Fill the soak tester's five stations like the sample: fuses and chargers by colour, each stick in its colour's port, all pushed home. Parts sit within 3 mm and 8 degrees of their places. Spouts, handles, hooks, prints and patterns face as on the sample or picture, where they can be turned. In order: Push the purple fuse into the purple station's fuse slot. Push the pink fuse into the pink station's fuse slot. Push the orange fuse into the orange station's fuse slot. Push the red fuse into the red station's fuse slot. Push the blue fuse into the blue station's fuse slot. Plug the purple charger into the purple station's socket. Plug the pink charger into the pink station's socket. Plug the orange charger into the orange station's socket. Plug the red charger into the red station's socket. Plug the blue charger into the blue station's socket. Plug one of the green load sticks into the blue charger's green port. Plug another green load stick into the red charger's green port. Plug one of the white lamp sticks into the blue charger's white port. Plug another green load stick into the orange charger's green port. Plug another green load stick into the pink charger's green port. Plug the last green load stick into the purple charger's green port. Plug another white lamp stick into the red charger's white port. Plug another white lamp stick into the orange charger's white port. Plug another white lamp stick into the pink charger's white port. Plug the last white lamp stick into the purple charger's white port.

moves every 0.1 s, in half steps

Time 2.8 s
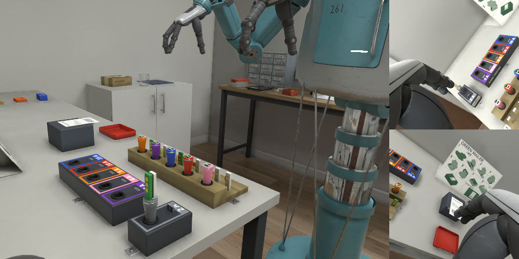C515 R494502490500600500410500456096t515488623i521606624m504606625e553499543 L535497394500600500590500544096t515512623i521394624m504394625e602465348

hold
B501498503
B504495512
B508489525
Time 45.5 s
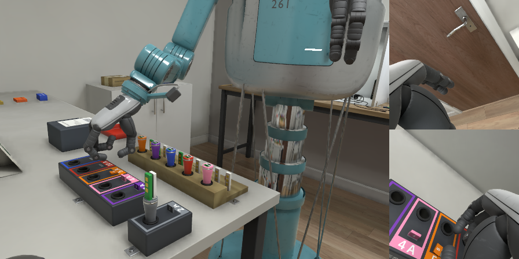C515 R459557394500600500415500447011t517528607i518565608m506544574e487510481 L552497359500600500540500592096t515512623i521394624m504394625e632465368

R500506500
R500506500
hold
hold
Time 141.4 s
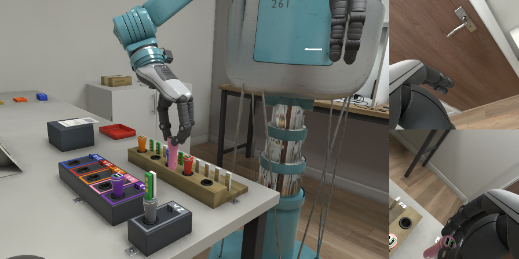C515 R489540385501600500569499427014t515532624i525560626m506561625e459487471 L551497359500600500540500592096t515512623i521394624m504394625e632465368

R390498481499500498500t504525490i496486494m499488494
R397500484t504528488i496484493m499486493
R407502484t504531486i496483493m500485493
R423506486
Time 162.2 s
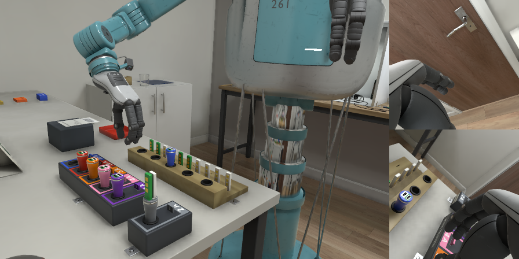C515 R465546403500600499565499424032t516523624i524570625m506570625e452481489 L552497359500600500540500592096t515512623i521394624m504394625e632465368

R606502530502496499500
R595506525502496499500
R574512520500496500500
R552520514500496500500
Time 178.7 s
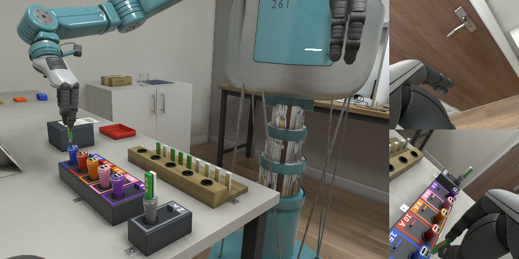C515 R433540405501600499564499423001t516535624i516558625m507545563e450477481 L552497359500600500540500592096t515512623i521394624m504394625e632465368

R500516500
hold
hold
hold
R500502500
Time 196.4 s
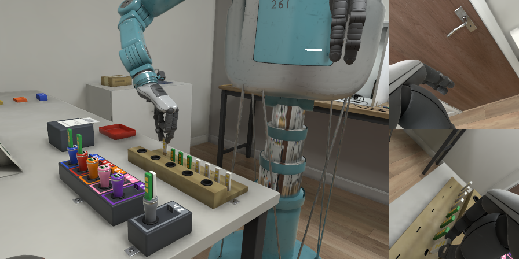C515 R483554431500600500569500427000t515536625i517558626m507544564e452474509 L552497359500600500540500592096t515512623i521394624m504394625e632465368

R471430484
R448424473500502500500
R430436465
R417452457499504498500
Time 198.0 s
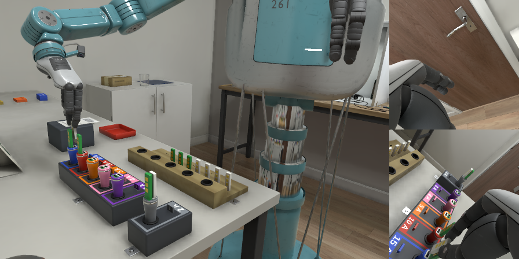C515 R435540406502600499563498423001t515536625i517558626m507545563e450478483 L552497359500600500540500592096t515512623i521394624m504394625e632465368

R500512500
hold
hold
R497502500
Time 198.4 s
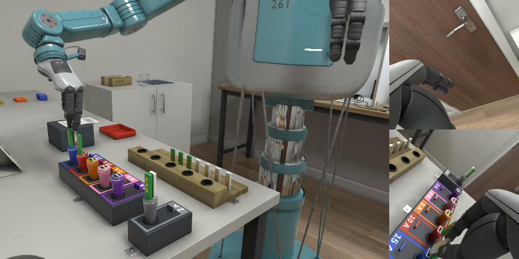C515 R435541406501600499563498423001t516535625i517558626m507545563e451479483 L552497359500600500540500592096t515512623i521394624m504394625e632465368

hold
R497504500
hold
R500506500
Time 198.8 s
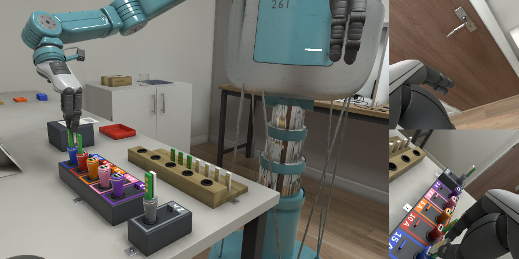C515 R434542406501600499563498423001t516535625i517558626m507545563e451479482 L552497359500600500540500592096t515512623i521394624m504394625e632465368

R500506500
R498508501
R498508501
hold
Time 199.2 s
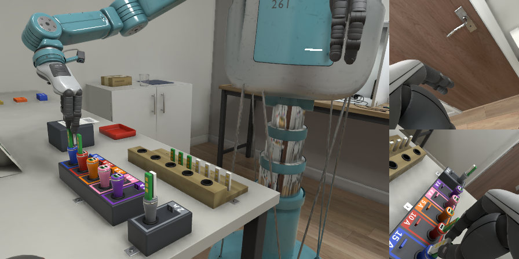C515 R434543406501600499563498423001t516535625i517558626m507545563e451479482 L552497359500600500540500592096t515512623i521394624m504394625e632465368

hold
R501508502501496502500t503522492i503480492m500500501
R501514502504494505500t504532485i505470485
R502518503t505534483i505467482
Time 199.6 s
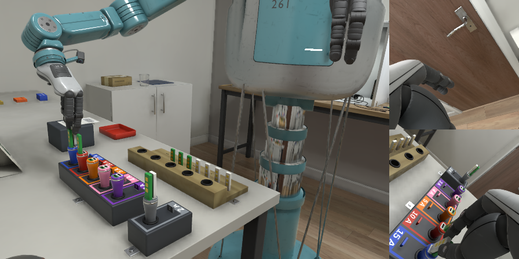C515 R434544406499600500565500424000t516537624i518558626m507545563e451479481 L552497359500600500540500592096t515512623i521394624m504394625e632465368

R502522503501498502500
R500524503m500500499
R500524503
hold
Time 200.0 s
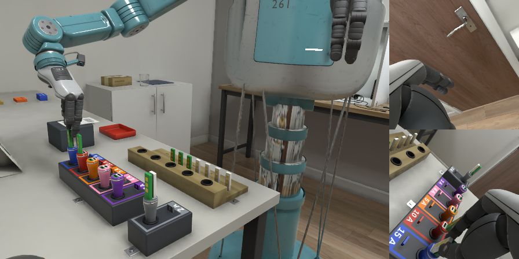C515 R434545406499600499566500424000t516537624i516558625m507545563e452480481 L552497359500600500540500592096t515512623i521394624m504394625e632465368

Rt503533484i507466482
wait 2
R500514503t501517494i503482493
R501506502t501500500i500499500e497494502
R501504502t501499500i500501500
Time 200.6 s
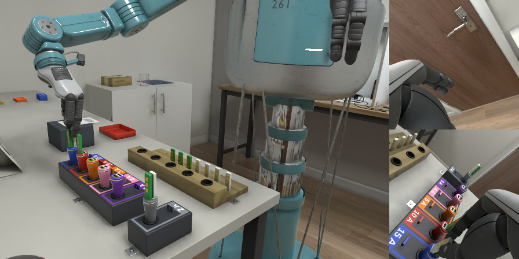C515 R434545406499600499566500424000t516536624i516558626m507545563e451479481 L552497359500600500540500592096t515512623i521394624m504394625e632465368

R501502502t501499500i500501500
R501500502t500499499i500501499
R501496502t500498500i500502500
R500486500t500496500i500504500m500499504
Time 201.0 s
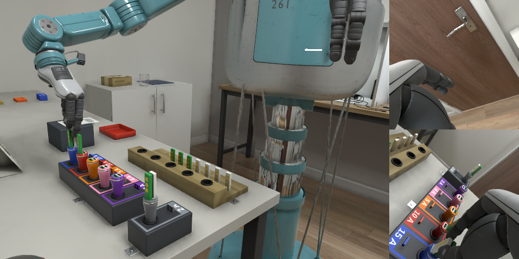C515 R435544406499600500566500425004t516534624i516561626m507545563e451479482 L552497359500600500540500592096t515512623i521394624m504394625e632465368

R506474501
R530472510t499498500i499501500m500498505
R560478521500498500500m500500506
R584486530i500499500
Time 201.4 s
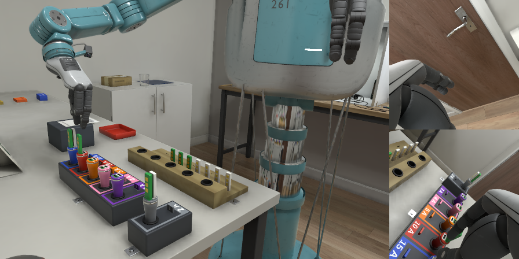C515 R441539408499600500566501425007t515531624i515563626m507543569e449476488 L551497359500600500540500592096t515512623i521394624m504394625e632465368

R600494536m500500503
R608502540m500500502
R608508540500498497500m500500502
R607514538500496497500m500500502
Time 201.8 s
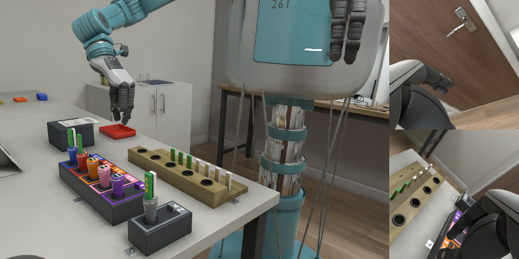C515 R462539417499600500566501425007t515531624i515563626m507543572e449472501 L552497359500600500540500592096t515512623i521394624m504394625e632465368

R606522537
R597534535
R584546530499498498500m499501501
R562554521
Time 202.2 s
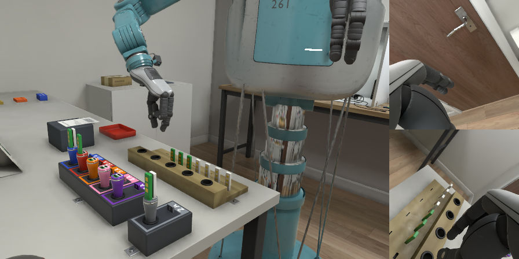C515 R482546424499600500568500426007t515531624i516563626m506543574e451474505 L552497359500600500540500592096t515512623i521394624m504394625e632465368

R543556515
R524554510500498500500
R511550505
R503540500500498500500
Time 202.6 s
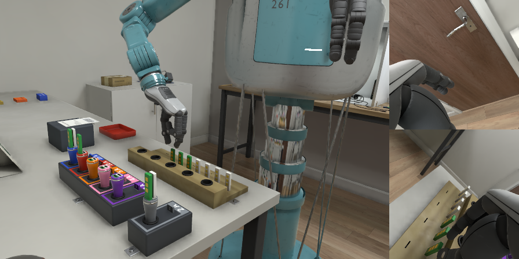C515 R489557426500600500568500427007t515531624i516563626m506544574e455481505 L552497359500600500540500592096t515512623i521394624m504394625e632465368

R500528500
R499514498
hold
hold
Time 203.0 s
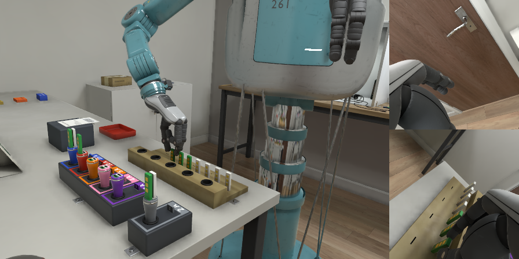C515 R489561426500600500569500427007t515531624i516563626m506544574e456483505 L552497359500600500540500592096t515512623i521394624m504394625e632465368

hold
Rt500505500i500494500
hold
Rt500505500i501493500
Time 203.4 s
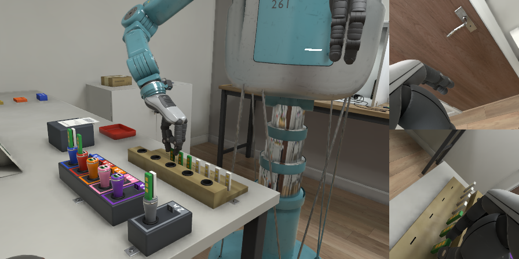C515 R489561426500600500569500427003t515534624i516559626m506544574e456483505 L552497359500600500540500592096t515512623i521394624m504394625e632465368

Rt500501500i500497499
Rt500505498i501493497m500500499
Rt501510497i502489496m501500497
Rt501513496i502488496
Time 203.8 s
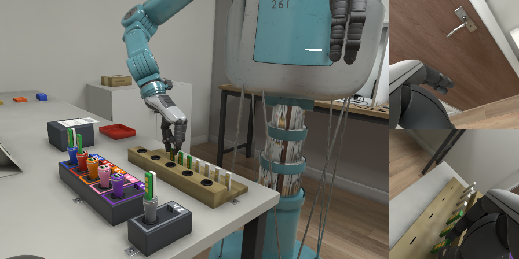C515 R489561426500600500569500427001t515534624i516557625m506544573e456483505 L552497359500600500540500592096t515512623i521394624m504394625e632465368

Rm500500497
R500492500m500500497
R500480500t502512496m500500497
R500478500m500500497
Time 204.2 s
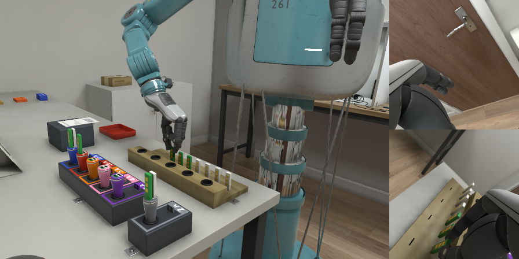C515 R489559426500600500569500427001t515535624i516557626m506544569e455482505 L552497359500600500540500592096t515512623i521394624m504394625e632465368

R498488501
R500496500m500500497
hold
hold
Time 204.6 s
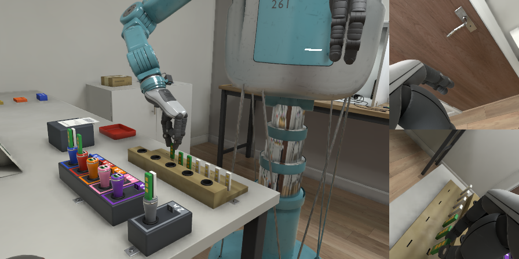C515 R489557426500600500569500427001t515535624i516557626m506544566e455481505 L552497359500600500540500592096t515512623i521394624m504394625e632465368

R496474498m500500497
R491446491
R475428476
R461426459
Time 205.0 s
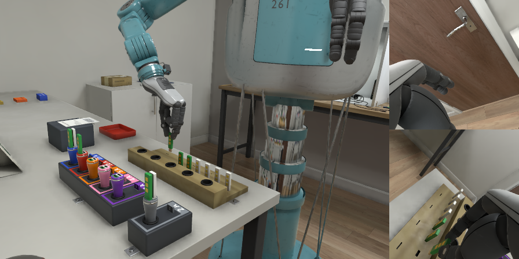C515 R487548424499600500569500427001t515535624i516557626m507544564e452476505 L552497359500600500540500592096t515512623i521394624m504394625e632465368

R443436442502502499500
R435452434
R427466427499502498500
R424478426
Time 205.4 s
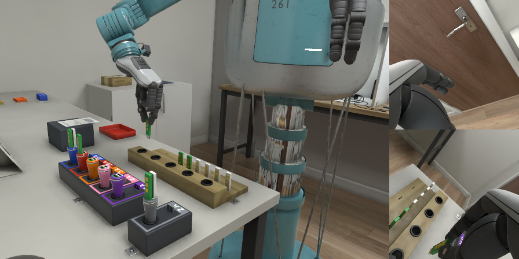C515 R473537411500600500568500427001t515535624i516557626m507544563e450477496 L552497359500600500540500592096t515512623i521394624m504394625e632465368

R426490425500502500500
R427496427
R435500434
R443504442498502501500
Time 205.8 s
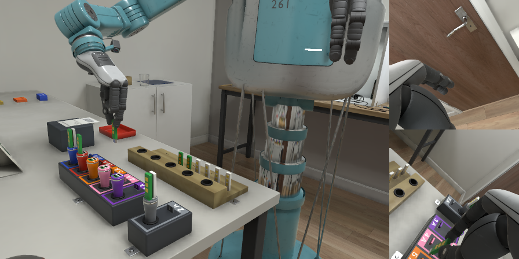C515 R458536396501600500567499426001t515535624i516557626m507544563e452481480 L552497359500600500540500592096t515512623i521394624m504394625e632465368

R454508454498504501500
R465510466
R478512479
R487516489
